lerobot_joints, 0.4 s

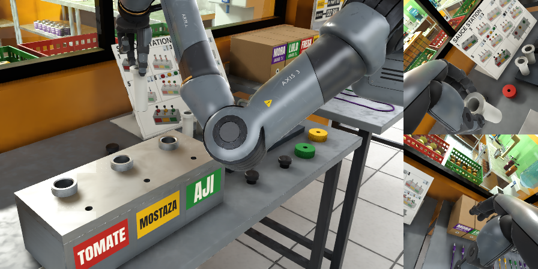R joints 12 79 31 132 74 -113 56, 432 -396 466, -1 0 -100, 90 -43 -1, 96, tips 17 -13 122, 29 106 123, 6 107 125, -18 107 121. L joints 25 40 1 118 58 -96 -2, 561 254 287, 0 0 -100, -82 58 0, 37, tips 17 -19 124, 26 -72 125, 6 -71 125, -14 -43 57. Torso joints 691. Base. Camera -67 907 543, 51 -74 -43, -82 -58 3
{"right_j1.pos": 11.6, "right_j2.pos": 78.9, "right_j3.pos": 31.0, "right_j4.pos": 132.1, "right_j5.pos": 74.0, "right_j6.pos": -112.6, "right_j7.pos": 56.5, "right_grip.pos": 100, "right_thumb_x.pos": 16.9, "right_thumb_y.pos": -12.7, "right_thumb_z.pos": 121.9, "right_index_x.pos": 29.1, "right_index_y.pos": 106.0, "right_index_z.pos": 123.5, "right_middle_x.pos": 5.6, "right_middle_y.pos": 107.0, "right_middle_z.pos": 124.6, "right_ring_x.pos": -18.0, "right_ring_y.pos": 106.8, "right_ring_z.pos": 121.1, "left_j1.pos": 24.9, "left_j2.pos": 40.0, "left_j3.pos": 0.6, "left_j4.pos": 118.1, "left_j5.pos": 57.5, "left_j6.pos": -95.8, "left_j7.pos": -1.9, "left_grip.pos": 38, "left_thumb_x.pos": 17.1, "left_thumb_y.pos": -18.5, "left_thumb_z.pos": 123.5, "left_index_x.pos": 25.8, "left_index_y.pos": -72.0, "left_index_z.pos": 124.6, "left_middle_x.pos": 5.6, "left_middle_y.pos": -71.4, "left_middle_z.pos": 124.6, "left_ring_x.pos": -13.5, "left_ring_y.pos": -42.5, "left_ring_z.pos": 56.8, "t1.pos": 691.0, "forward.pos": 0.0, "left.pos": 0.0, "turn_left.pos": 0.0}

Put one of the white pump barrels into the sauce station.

{"right_j1.pos": 11.7, "right_j2.pos": 79.0, "right_j3.pos": 31.0, "right_j4.pos": 132.1, "right_j5.pos": 74.1, "right_j6.pos": -112.7, "right_j7.pos": 56.5, "right_grip.pos": 100, "right_thumb_x.pos": 16.8, "right_thumb_y.pos": -12.7, "right_thumb_z.pos": 121.9, "right_index_x.pos": 29.1, "right_index_y.pos": 105.9, "right_index_z.pos": 123.5, "right_middle_x.pos": 5.6, "right_middle_y.pos": 107.0, "right_middle_z.pos": 124.6, "right_ring_x.pos": -18.0, "right_ring_y.pos": 106.8, "right_ring_z.pos": 121.1, "left_j1.pos": 17.9, "left_j2.pos": 44.1, "left_j3.pos": 13.7, "left_j4.pos": 115.0, "left_j5.pos": 63.1, "left_j6.pos": -97.6, "left_j7.pos": -11.3, "left_grip.pos": 23, "left_thumb_x.pos": 18.1, "left_thumb_y.pos": -34.2, "left_thumb_z.pos": 120.4, "left_index_x.pos": 25.3, "left_index_y.pos": -65.6, "left_index_z.pos": 123.4, "left_middle_x.pos": 5.6, "left_middle_y.pos": -63.0, "left_middle_z.pos": 122.2, "left_ring_x.pos": -13.3, "left_ring_y.pos": -42.2, "left_ring_z.pos": 57.0, "t1.pos": 690.1, "forward.pos": 0.0, "left.pos": 0.0, "turn_left.pos": 0.0}
